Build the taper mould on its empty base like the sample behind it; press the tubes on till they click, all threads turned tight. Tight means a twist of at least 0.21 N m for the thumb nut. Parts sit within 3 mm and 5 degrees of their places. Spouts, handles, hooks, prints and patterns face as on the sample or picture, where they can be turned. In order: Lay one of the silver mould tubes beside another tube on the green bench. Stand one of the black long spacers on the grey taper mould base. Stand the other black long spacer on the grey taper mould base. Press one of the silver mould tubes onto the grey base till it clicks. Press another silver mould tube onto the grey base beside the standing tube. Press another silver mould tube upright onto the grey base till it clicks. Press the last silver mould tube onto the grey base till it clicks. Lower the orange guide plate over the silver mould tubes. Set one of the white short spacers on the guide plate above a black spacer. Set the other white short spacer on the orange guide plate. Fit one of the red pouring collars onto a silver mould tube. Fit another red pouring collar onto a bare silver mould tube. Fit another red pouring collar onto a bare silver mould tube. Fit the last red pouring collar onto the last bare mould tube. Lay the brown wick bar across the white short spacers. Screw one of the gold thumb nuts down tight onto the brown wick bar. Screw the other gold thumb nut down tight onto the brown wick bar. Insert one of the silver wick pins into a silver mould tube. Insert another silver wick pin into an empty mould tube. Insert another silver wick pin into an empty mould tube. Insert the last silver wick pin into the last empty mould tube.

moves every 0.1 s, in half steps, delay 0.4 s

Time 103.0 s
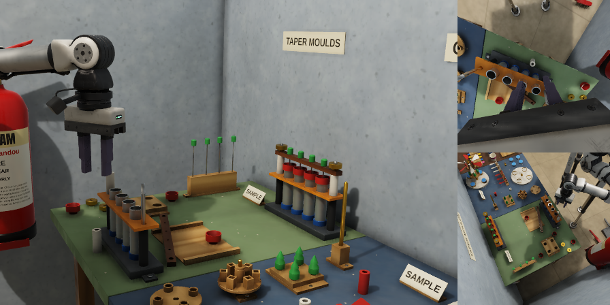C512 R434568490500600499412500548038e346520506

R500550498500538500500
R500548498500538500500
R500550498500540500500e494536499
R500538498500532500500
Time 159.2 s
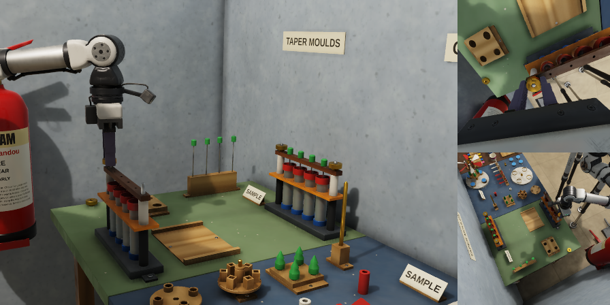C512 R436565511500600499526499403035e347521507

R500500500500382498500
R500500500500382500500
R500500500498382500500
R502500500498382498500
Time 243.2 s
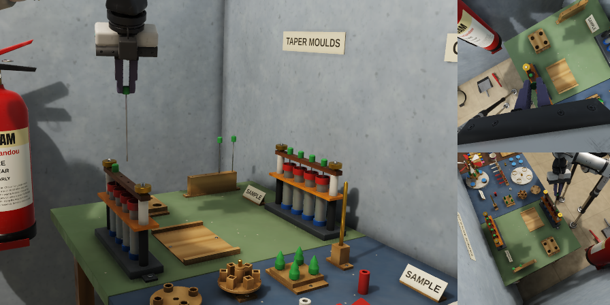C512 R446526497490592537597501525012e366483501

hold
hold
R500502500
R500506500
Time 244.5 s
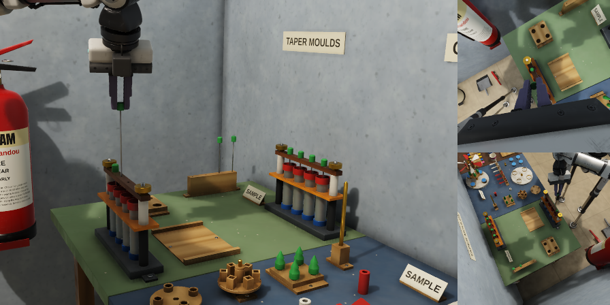C512 R446533495490593536597501525012e366484502

hold
R500524500
R500548500
R500566500
R500572500
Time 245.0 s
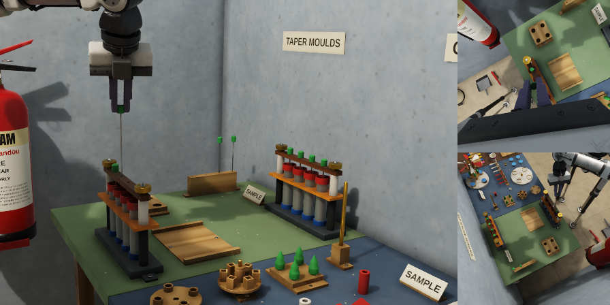C512 R446534495490593536597501525012e366485502

R500576500
R500576500
R500574500
R500568500
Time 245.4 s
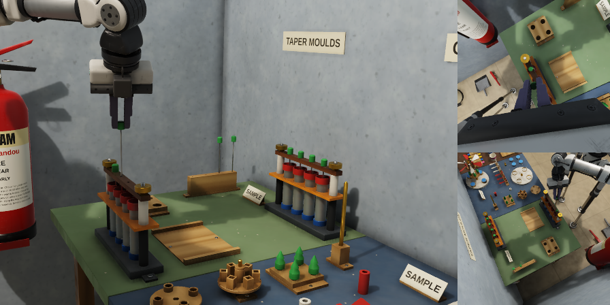C512 R446546495489593536597501525012e367488504

R500554500e508528517
R500540500500500498500e504522513
R500522500
hold
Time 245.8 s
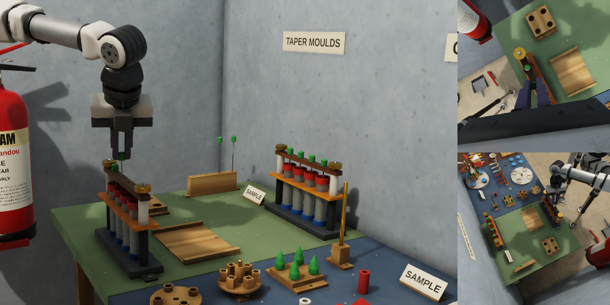C512 R445561495489593536597501525012e369493508

hold
R500502500500500500516
hold
hold
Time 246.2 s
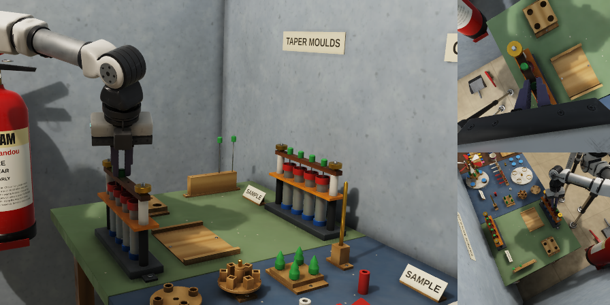C512 R445566495490593536597501525012e370496509

hold
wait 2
R500494500500500500506
R501472504500502500500
R506448513500504500500
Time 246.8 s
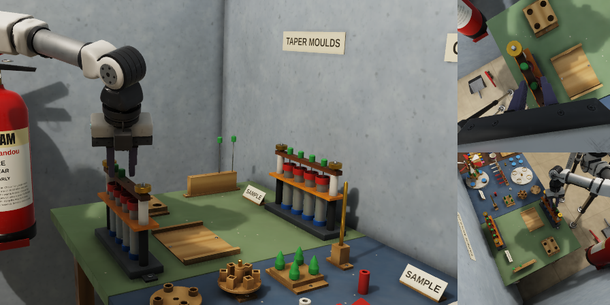C512 R445566495490593536597501525028e370496509

R520434537500508500500
R531436562500512500500
R542448584500514500500
R547462594500514500500
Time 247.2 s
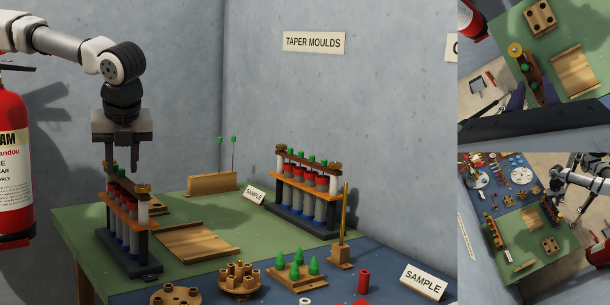C512 R446561496491593536597500524034e369494508

R548474599500514500500
R550480601500514500500
R550486601500514500500
R552490601500514498500
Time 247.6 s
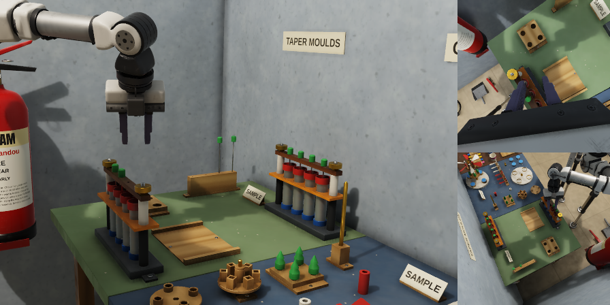C512 R453550511494593537599501515034e369494508

R550494603500514498500
R550496603502514498500
R552500603502514500500
R552504603502514500500
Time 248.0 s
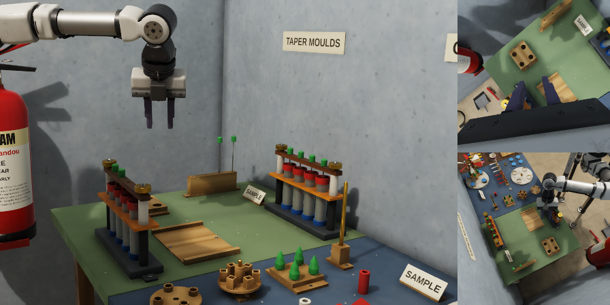C512 R463547532497593536600501505034e375497511

R552506603500516500500
R552508601500516498500
R552512601500514498500
R552516601502514498500
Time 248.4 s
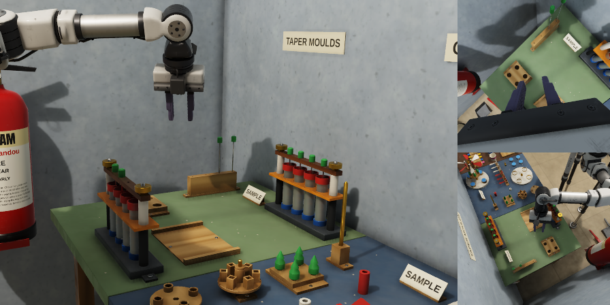C512 R473547553501593536600501496034e384500514

R552522601502514500500
R550526599502514500500
R546532588502514500500
R539536575502512498500
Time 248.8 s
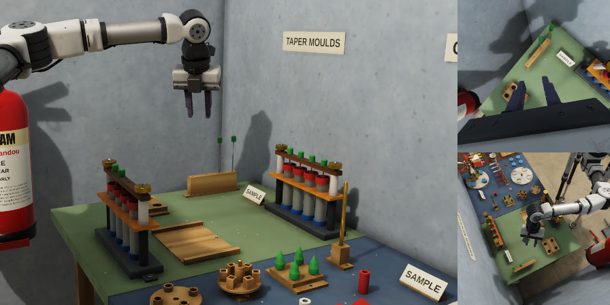C512 R483549573505593535599500486034e399506515

R530540554502510498500
R518540532502506500500
R510528515502504500500
hold
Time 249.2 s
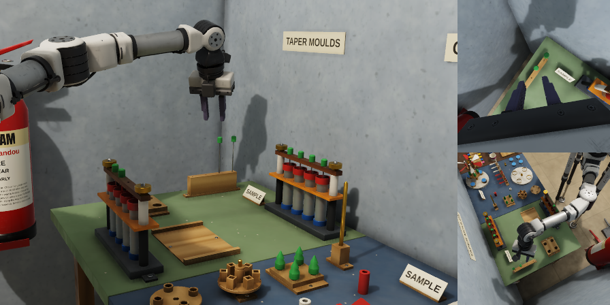C512 R492554591508593535597500476034e419513513

R502500502
hold
hold
hold
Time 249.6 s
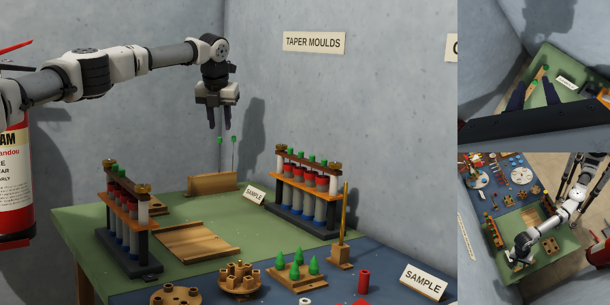C512 R494560596510593535596500473034e426517511

hold
R500522500
R500542500
R500548500
R500536502
R500520500
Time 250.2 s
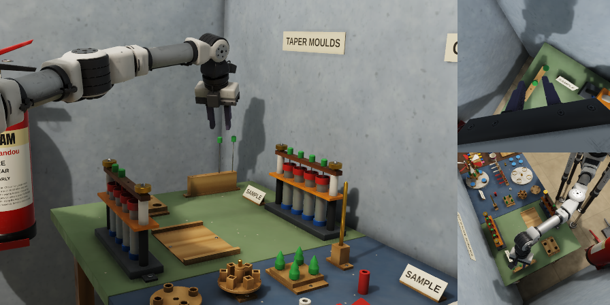C512 R494561596510593536596500473034e426517511

hold
hold
R500500500500500500466
hold
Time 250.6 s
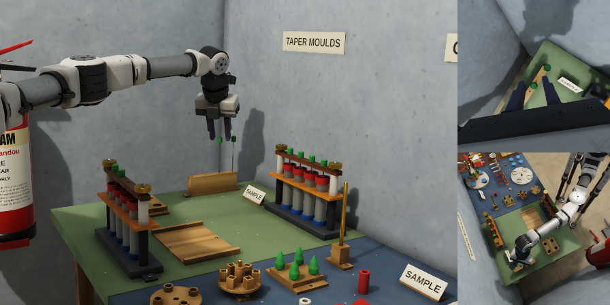C512 R494569596510593535596500473034e424521512

hold
hold
hold
hold
hold
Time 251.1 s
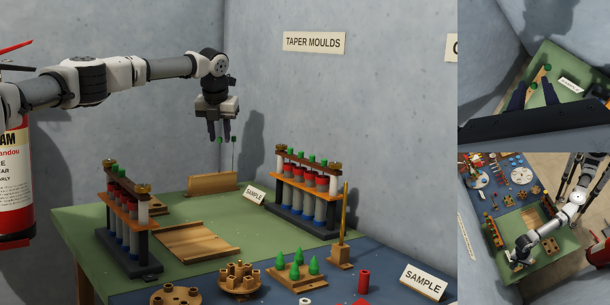C512 R494569596510593535596500473017e424521512

hold
R500474500
R500444500
R500412498
R499398496500498500500
R491398477500494500500
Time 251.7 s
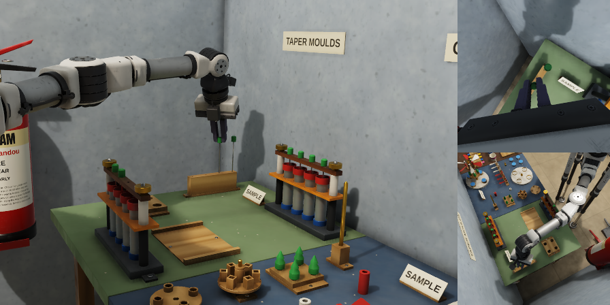C512 R494569596510593535596500473012e424520512

R482408453500490500500
R470424432500488500500
R464438417500486500500e401456516
R459452404500486502500e406464513
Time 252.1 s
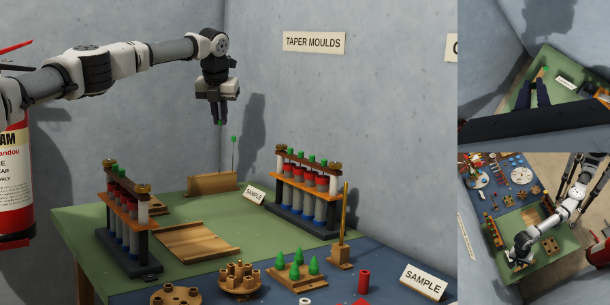C512 R494551595510593535597500474012e427511509

R458458400498486502500e415466504
R458464400498486500500
R458468398498486500500
R458472396498488500500
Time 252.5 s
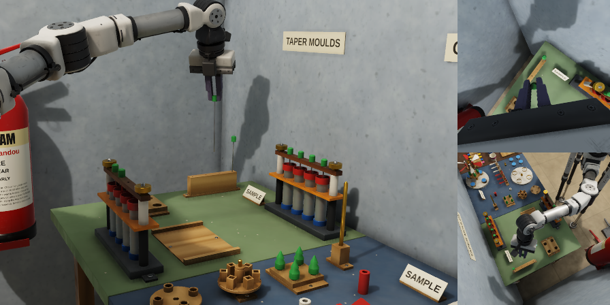C512 R488536581507593537598500483012e408501513

R458476396498488502500
R458480396498486502500
R458482396500486500500
R457484394500486500500
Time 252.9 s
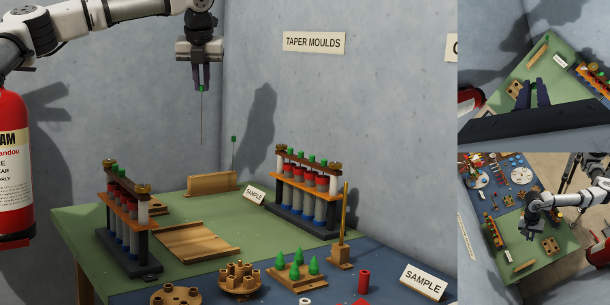C512 R480529561503593537600500492012e393494511

R457486394498486500500
R457488394498486502500
R457492394498486502500e475494493
R457496392498486500500e482508502
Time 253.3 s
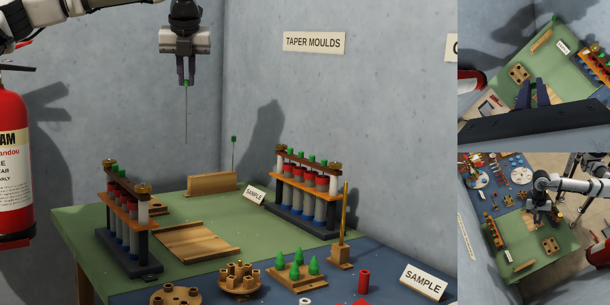C512 R472525540500593538600500501012e383488508

R457500394498486500500e484502498
R457502394500486500500e485488490
R458508396500486502500e488478484
R461516405498488502500
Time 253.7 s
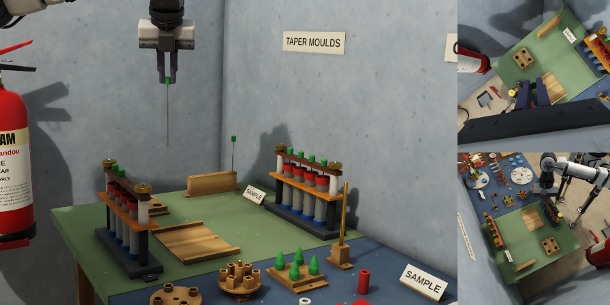C512 R464522518496593537599500510012e377486506

R466524417498488500500
R475532439498490500500
R485536462
R494526481498496500500
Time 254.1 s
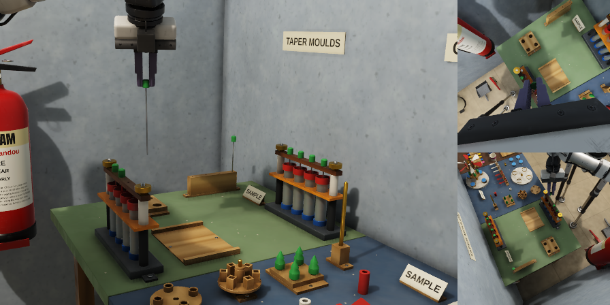C512 R455523497492593537598500520012e375482503

hold
hold
hold
hold
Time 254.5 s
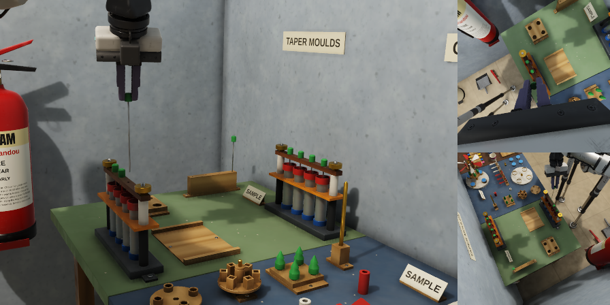C512 R451529486490593536597501525012e375481502

R500502500
R498506500
R498512500
R498512500
R500512500
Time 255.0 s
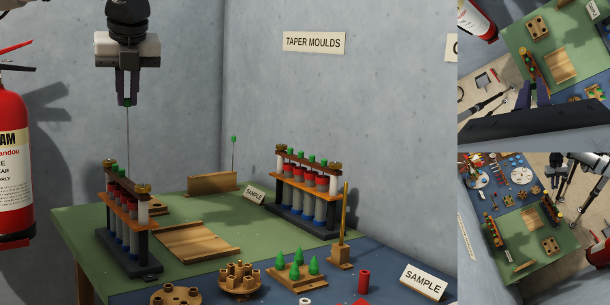C512 R451529486490593536597500526012e375481502

R500512500
R500514500
R500512500
hold
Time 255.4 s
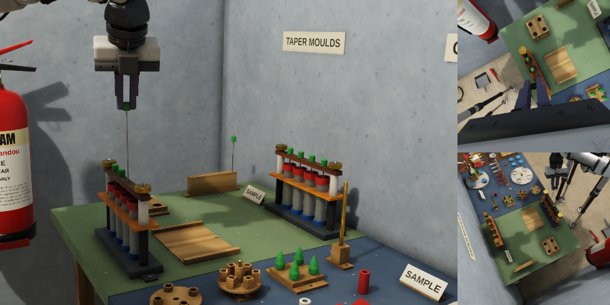C512 R450532486490593536597500526012e374482503

hold
hold
R500522500
R500548500
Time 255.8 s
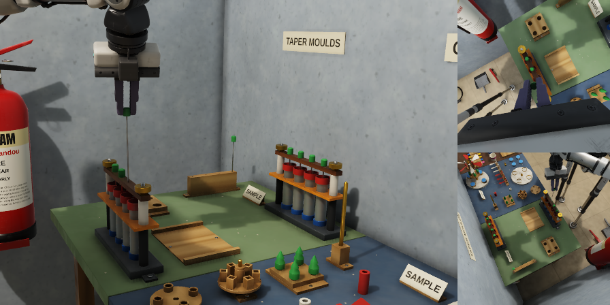C512 R450534486490593536597500526012e374483503

R500568500e516546530
R502572500e520558537
R502576500e516552530
R500576500
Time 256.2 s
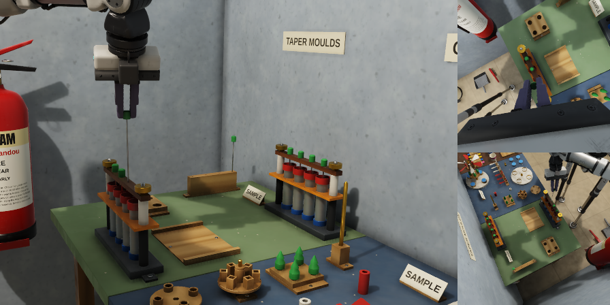C512 R450538486490593536597501526012e375484504

R500574500
R500568500
R500554500
R500540500
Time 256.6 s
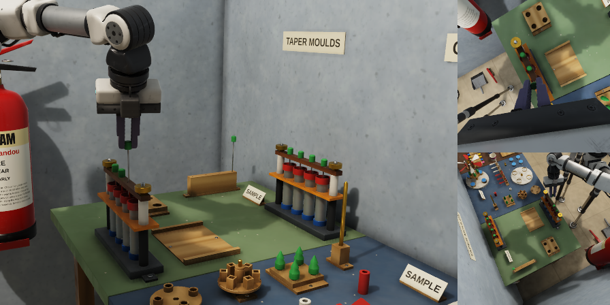C512 R450554486490593536597501526012e378494510

R500522500
hold
hold
R500500500500500500516
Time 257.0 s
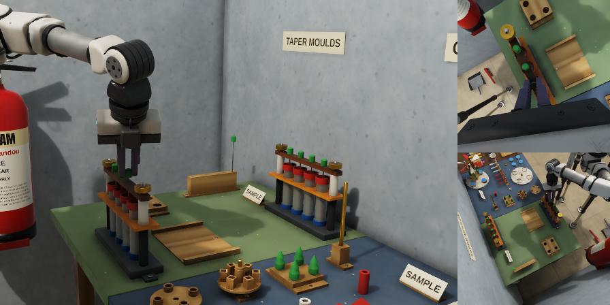C512 R450565486490593536597501526012e380498512

hold
hold
hold
hold
R500500500
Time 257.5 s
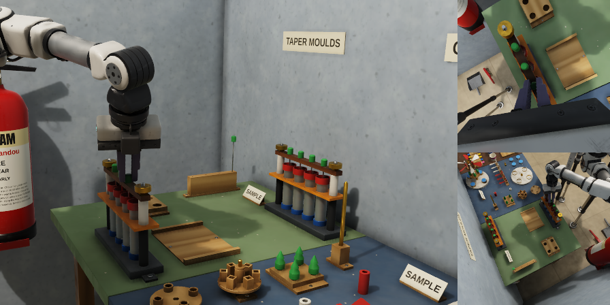C512 R450566486490593536597501526013e380498512

R500496500500502500506
R502474502
R506448513500504500500
R517432538502510500500
R530432564504516502500
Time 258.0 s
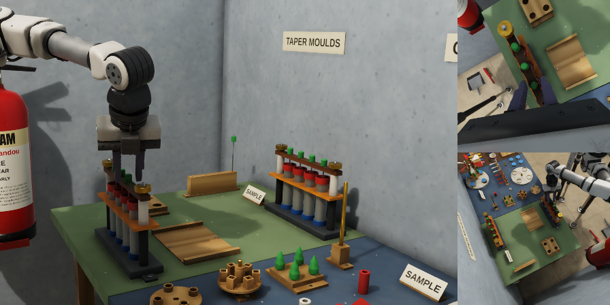C512 R450566486490593536597501526034e380498512

R540444586504518502500
R547458596504520500500
R548470603504520500500
R550476605506520501500
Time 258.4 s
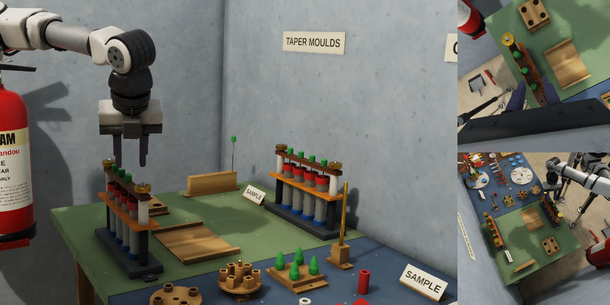C512 R453556491492593537598500520034e377495510

R549482607506520501500
R551488607506520499500
R551492605506520499500
R551494605506520499500
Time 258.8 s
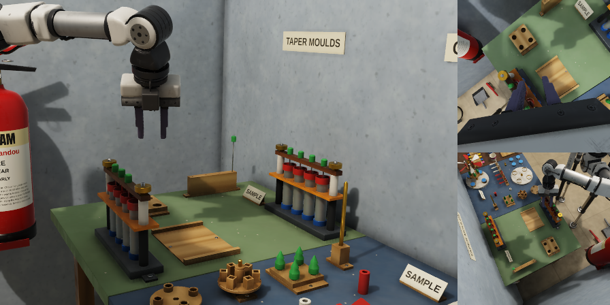C512 R462548510496592539600501507034e377496511

R551498605504520499500e531522512
R551500607504520499500e535526512
R553504605506520499500e539524511
R553506605506520499500e543524509
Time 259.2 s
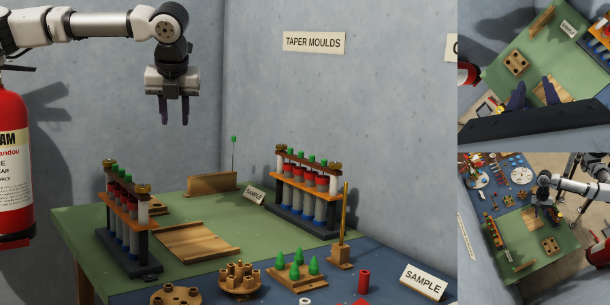C512 R472545532502590543600501493034e382499513

R553508605506520499500e549524508
R551512605504520499500e554528507
R554516603504520497500e560530505
R554518603506520497500e564532502
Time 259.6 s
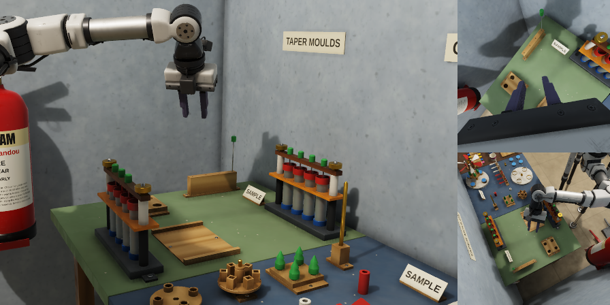C512 R482545553508589545598502479034e390504515

R552522603506520497500e575534499
R550528599506518499500
R547536590504518499500
R543540576504516497500
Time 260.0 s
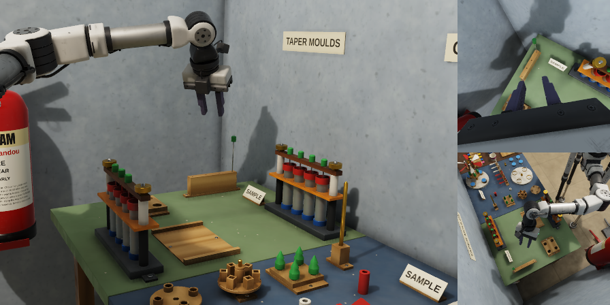C512 R492547575515588545594501466034e402510516

R530544554504514497500
R520542533504510499500
R510528515
hold
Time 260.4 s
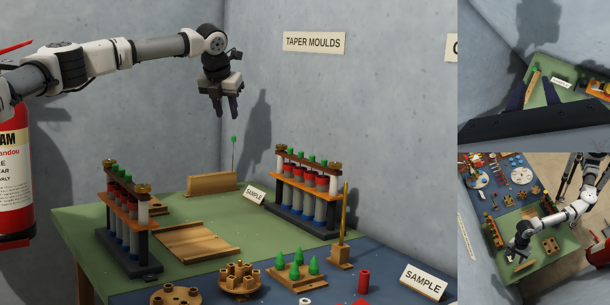C512 R501553594521587545589502454034e419517513

hold
hold
R502522500
R502542500
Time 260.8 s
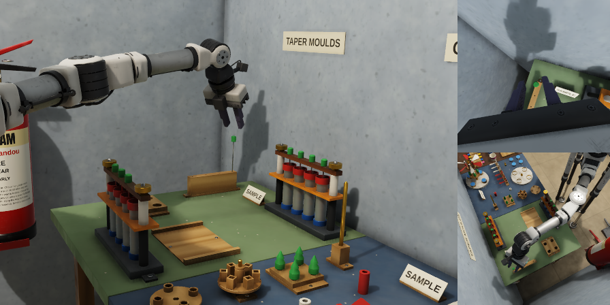C512 R504560600525586545586502449034e425520512

R500550500
R500536500
R500520500
hold
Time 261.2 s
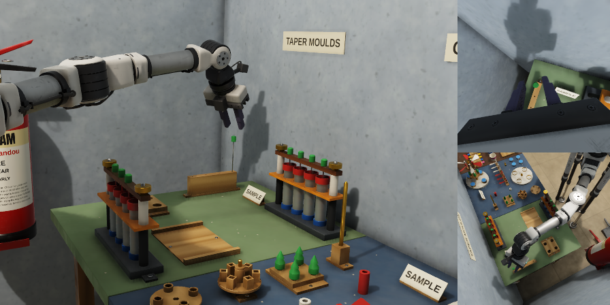C512 R504562600525585546586502449034e424522512

hold
R500500500500500500466
hold
hold
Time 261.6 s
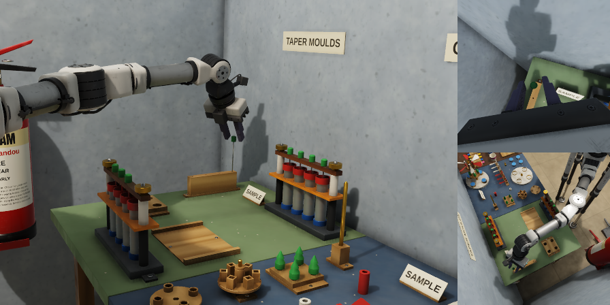C512 R504569601525585546586502449034e423524513

hold
hold
hold
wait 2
R500472500
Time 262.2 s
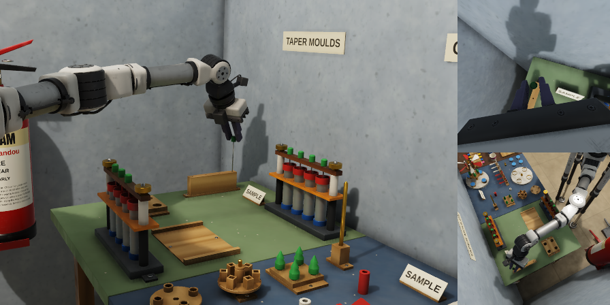C512 R504569601525585546586502449013e423524513

R500442500
R500412498500498500500
R499406496500494500500
R493420489500482502500
R486444480498468502500
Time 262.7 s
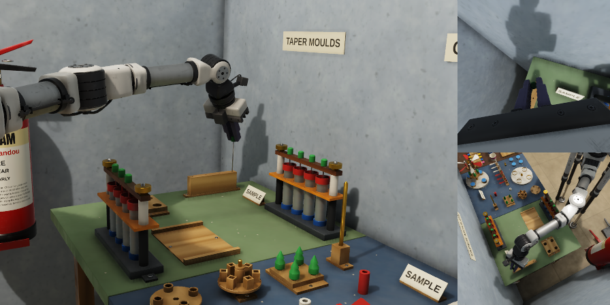C512 R504565601525585546586502449012e424522512

R484464470496460501500
R478472463494460501500
R477476459492460503500
R477478457490460503500
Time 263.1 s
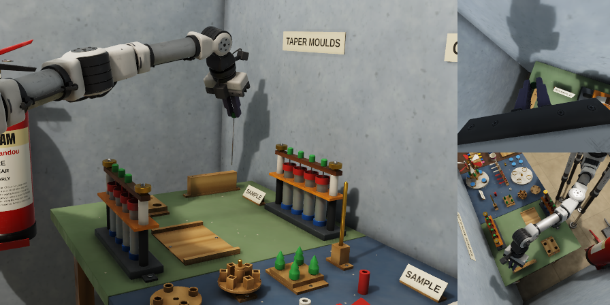C512 R504548599520586547590502457012e427513510

R480480453488462502500
R480484453488462501500
R479484455486462500500
R479486455484464498500
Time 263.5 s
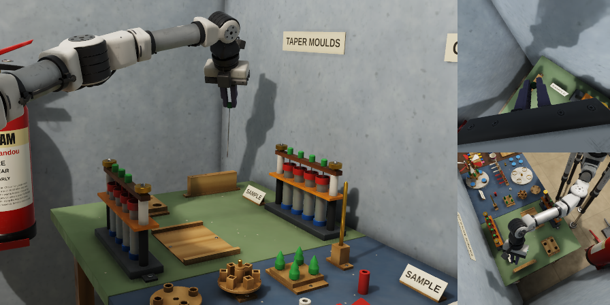C512 R499543592506588547599502484012e427508509

R480486453482464498500
R480486453482464496500
R482486451484464496500
R482488451484464496500
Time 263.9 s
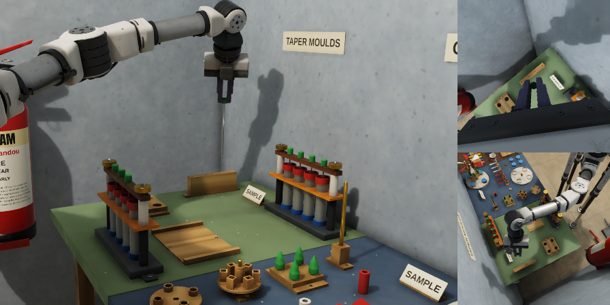C512 R495539582494592539599502511012e428505507

R484488454483462494500
R484488454483462492500
R484488454485464490500
R484488452487464490500
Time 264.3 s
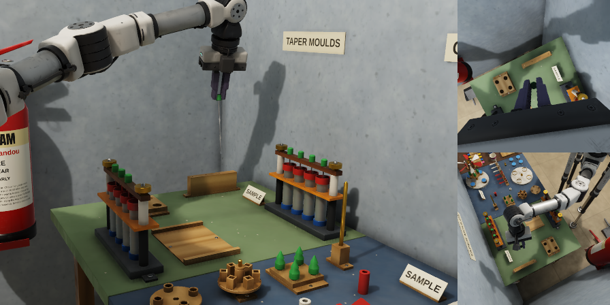C512 R491536573489596527594501535012e426503507

R482488453487462490500
R484488454489462491500
R484490454489462491500
R484490452491462491500e452490510
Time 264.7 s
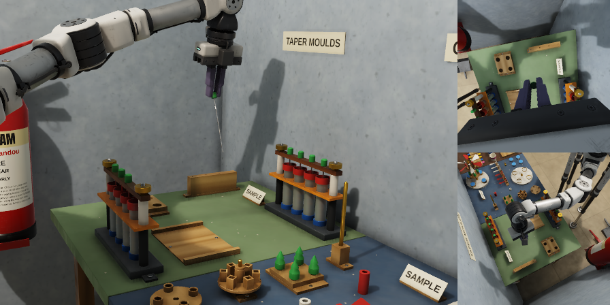C512 R488534563489598514581501558012e420502509

R484490452493462491500
R484488452495460493500
R484490452497460496500
R484490452497460496500
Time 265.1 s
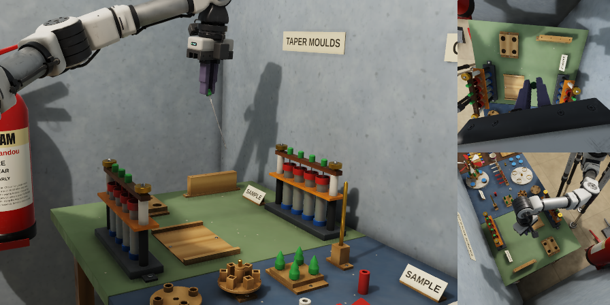C512 R485532553494600504563501578012e411501512

R482490453498460498500
R480488453500460500500
R480490453500460502500
R480492451500460504500
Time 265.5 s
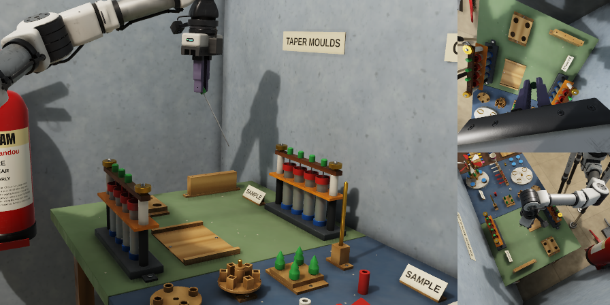C512 R482530544498600500539501592012e402500513

R480492453499460506500
R480492453499460508500
R480492453499460510500
R480492453499462512500
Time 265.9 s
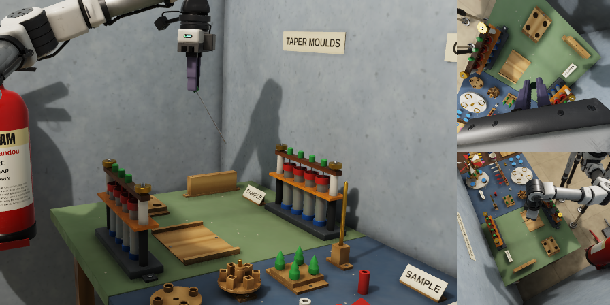C512 R478528534498600500512501599012e395497512

R480492453496462514500
R480494453496462514500
R480494453494462515500
R478494453492464515500
